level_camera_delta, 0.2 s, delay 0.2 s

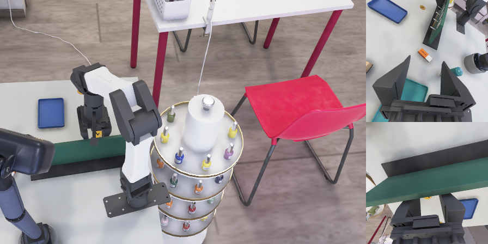R -119 1182 774, -1 99 -12, -97 -4 -25, 42. L -431 1145 688, 79 56 24, 40 -18 -90, 75. Camera 2046, 10 80 60, 99 -13 0

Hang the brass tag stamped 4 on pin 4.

R501501504500500499499 L500500500
